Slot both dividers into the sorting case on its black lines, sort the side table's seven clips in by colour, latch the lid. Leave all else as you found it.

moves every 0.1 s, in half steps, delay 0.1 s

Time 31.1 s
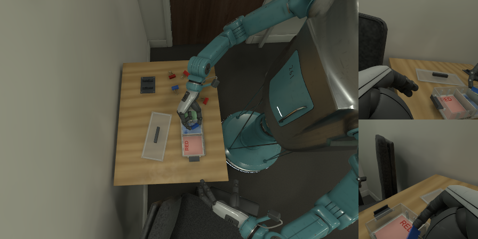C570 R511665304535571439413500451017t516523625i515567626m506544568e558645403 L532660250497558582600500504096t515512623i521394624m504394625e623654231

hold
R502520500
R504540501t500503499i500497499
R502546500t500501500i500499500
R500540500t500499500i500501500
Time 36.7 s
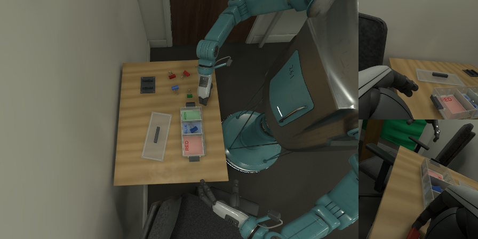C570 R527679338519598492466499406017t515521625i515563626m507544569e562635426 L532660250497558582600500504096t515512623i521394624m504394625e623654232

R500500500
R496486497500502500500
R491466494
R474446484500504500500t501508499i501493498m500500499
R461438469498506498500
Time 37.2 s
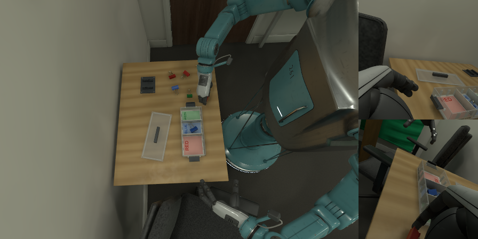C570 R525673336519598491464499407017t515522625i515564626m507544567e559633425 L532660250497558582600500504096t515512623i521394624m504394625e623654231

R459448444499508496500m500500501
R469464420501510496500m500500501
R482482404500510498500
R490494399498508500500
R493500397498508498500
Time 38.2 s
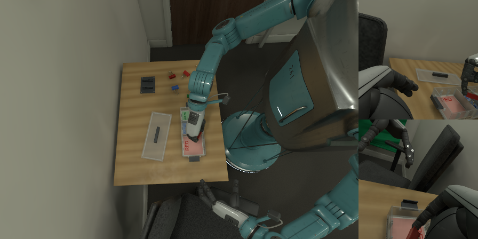C570 R515665290522597488451500413017t515522625i515564626m507544568e543633383 L532660250497558582600500504096t515512623i521394624m504394625e623654231

R495510471500504500500
Ri501492498
R500500500t500508499i501493498
Rm500500501
R500504500
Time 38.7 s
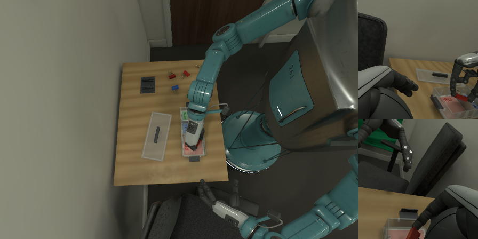C570 R514667286522597487449500414017t515522625i515564626m507544567e543633379 L532660250497558582600500504096t515512623i521394624m504394625e623654232

R498516502
R498530502498500500500
R500538502
R500538500t501506499i501494499
R500536500t500502500i500498500
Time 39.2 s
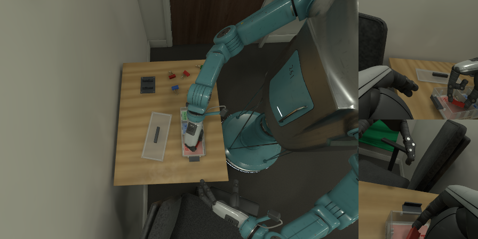C570 R514674286522597487449500414017t515522625i515565626m507544568e545635379 L532660250497558582600500504096t515512623i521394624m504394625e623654232

R500532500t500499500i500501500
R500518500t500498500
Rt500498500i500502500
Rt500498500i500502500
Rt500495499i500507499m500500501
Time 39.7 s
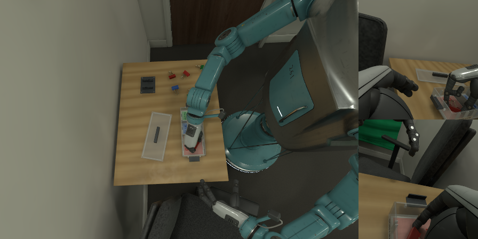C570 R514678286522597486449500414020t515520625i515567626m507544568e546637379 L532660250497558582600500504096t515512623i521394624m504394625e623654232

Rt500494499i500508499m500500502
Ri500506499
R500498500i500502500m500500505
R500474500e489488506
R500448502498502500500t500498500i500502500
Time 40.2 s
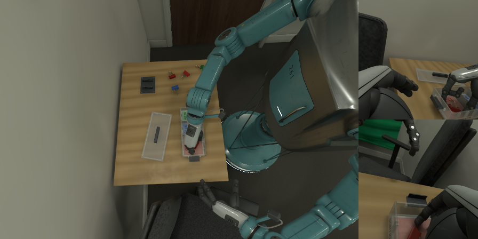C570 R514676286522597486449500414029t515515624i515574625m507544573e545636379 L532660250497557582600500504096t515512623i521394624m504394625e623654232

R496438513493508495500t500501500
R489444529486516488500t500502500
R480464558482520485500
R472486585482520485500
R469500598482520485500t500501500
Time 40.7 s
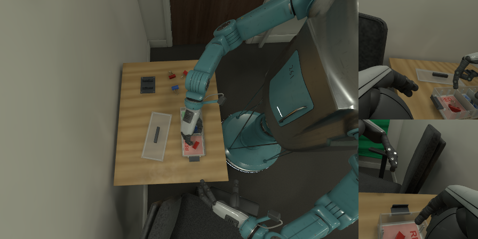C570 R511665297528592472438495422029t515516624i515576625m507544574e546637392 L532660250497557582600500504096t515512623i521394624m504394625e623654231

R467502602482522485500
R466504604482522485500
R466504604482520487500
R469504602482520487500
R469504602482520485500
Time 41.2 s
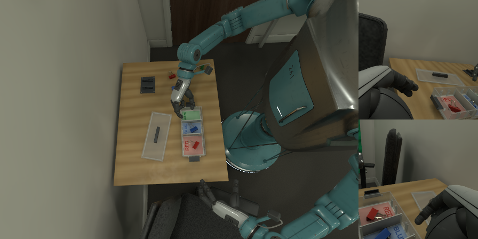C570 R502665324532581451423492437028t515516624i515576625m507544574e557639413 L532660250497557582600500504096t515512623i521394624m504394625e623654231

R466504604480522485500
R466504604482522485500
R469504602482520485500
R469506600482520485500
R472516597482522485500
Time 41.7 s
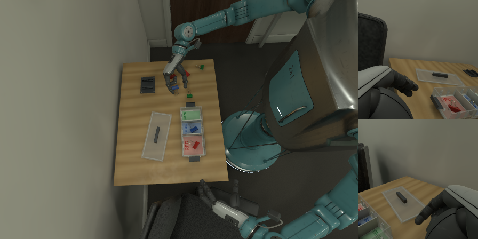C570 R494665351530566432411494454028t515517624i515576625m507544574e566639425 L532660250497557582600500504096t515512623i521394624m504394625e623654231

R473526587482522485500
R481532568484520487500
R487532544486516489500e512506502
R494522523
hold
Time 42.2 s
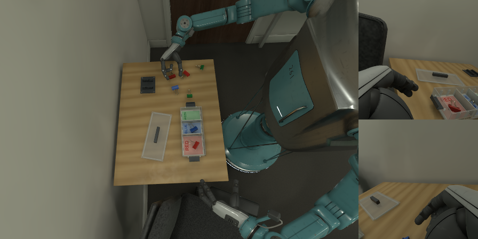C570 R489672366525553419405498469028t515517624i515576625m507544574e570640427 L532660250497558582600500504096t515512623i521394624m504394625e623654231

hold
hold
hold
R501510482
R502520466
R504526462
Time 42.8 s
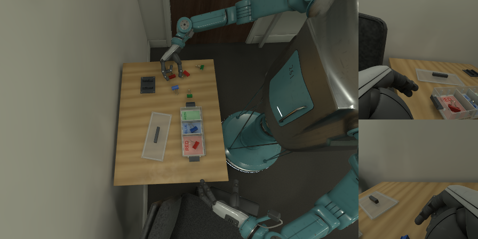C570 R489674363525553419405498469028t515517624i515576625m507544574e569641425 L532660250497558582600500504096t515512623i521394624m504394625e623654231

R505528468
R504530476
R503528484
R501516492
hold
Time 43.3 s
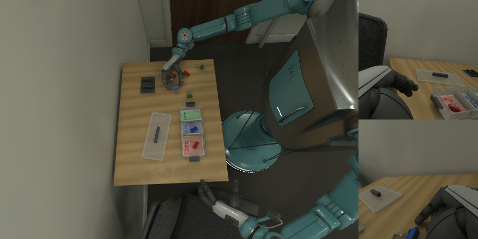C570 R490680357525553419405498469028t516517624i515576625m507544574e569644421 L532660250497558582600500504096t515512623i521394624m504394625e623654231

hold
Rt498503500i500497500
Rt499505500i500495500
hold
Rt498505500i500495500
Rt498504500i500495500
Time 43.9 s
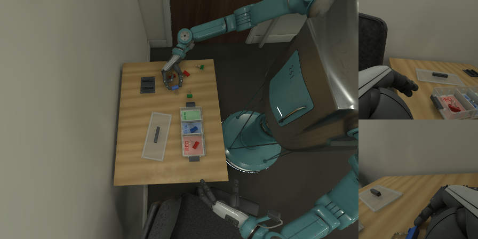C570 R490680357525554419405498469022t517520625i515571625m507544574e569644421 L532660250497558582600500504096t515512623i521394624m504394625e623654231

Rt498504500i500495500
Rt498505500i500495500
Rt498505500i500495500
R500502500t498502499i500498499
Rt499506498i501495498m499500499
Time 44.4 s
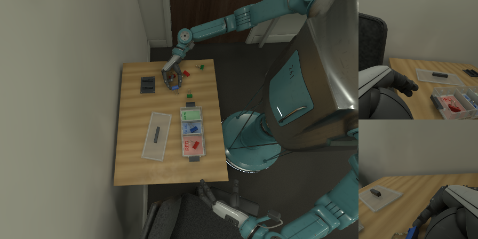C570 R490680357525554419405498469017t517523625i515567626m507544574e569644421 L532660250497558582600500504096t515512623i521394624m504394625e623654231

Rm500500497
hold
Rm500500497
Rm500500497
hold
R500498500m500500497
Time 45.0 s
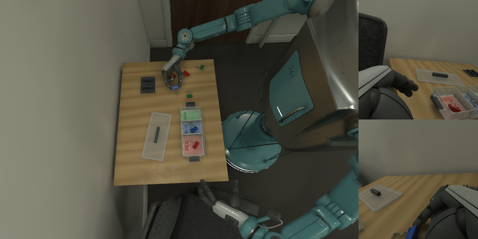C570 R490680357525554419405498469017t517523624i516566625m507544569e569644421 L532660250497558582600500504096t515512623i521394624m504394625e623654231

R500480498
R501458492502500500500i500496500
R504434476506500501500t500504500
R507424457508500501500m500500501
R504440428510498504500
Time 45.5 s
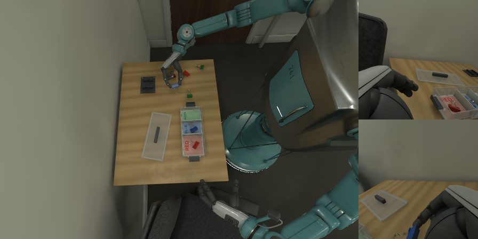C570 R491668352525557421405499469017t515524624i515567626m507544567e569641425 L532660250497558582600500504096t515512623i521394624m504394625e623654231

R500466403510498504500t501504499
R498486390508498503500
R500494389508500501500
R514498391508500501500
R534498396510498504500
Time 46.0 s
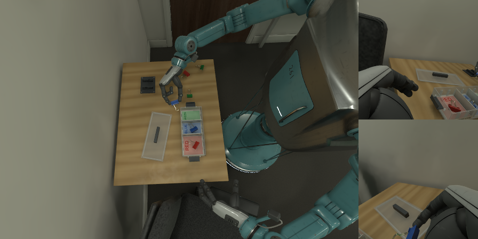C570 R492664325525564427405500468017t516524624i515567626m507544568e559641413 L532660250497558582600500504096t515512623i521394624m504394625e623654231

R561500415510498504500
R580502436510500504500
R576510456508500501500
R556512471506500501500
R529510485504498501500
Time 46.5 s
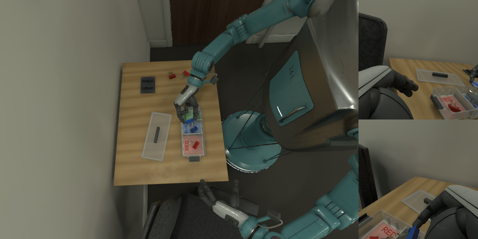C570 R509665308523570432406500467017t516524624i515567626m507544568e563648407 L532660250497558582600500504096t515512623i521394624m504394625e623654231

R509504495
hold
hold
R502516502
R502532502502502500500t501503500i500497499
R502538502t500501500i500499500
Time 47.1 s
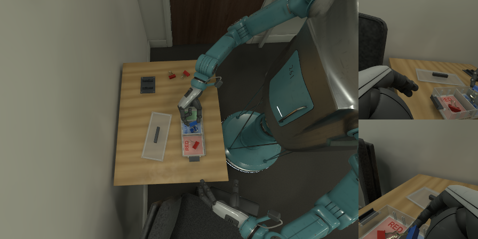C570 R510668308524571433406500467017t516524624i515567626m507544568e565649406 L532660250497558582600500504096t515512623i521394624m504394625e623654231

R500532500t500499500i500501500
R500520500t500499500i500501500
Rt500498500i500502500
Rt500497500i500503500
Rt500496500i500504500
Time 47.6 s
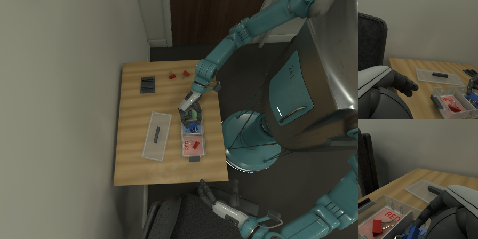C570 R510674308523571434406500467020t516522624i515569626m507544568e566650406 L532660250497558582600500504096t515512623i521394624m504394625e623654231

Rt499498500i500504500m500500502
Rt499500500m500500505
hold
R500496500m500500504
R500476502496502499500
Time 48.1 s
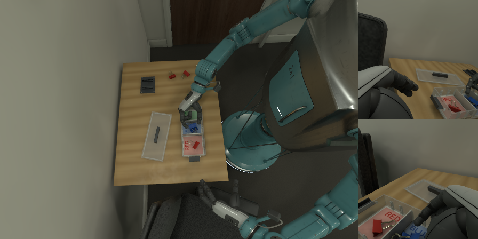C570 R510674308523571434406500467024t515520624i515574626m507544572e566650406 L532660250497558582600500504096t515512623i521394624m504394625e623654231

R500454512494506499500t500501500e499492518
R501458545490510498500
R499472577488514500500
R500488595486516498500
R499496601488514498500
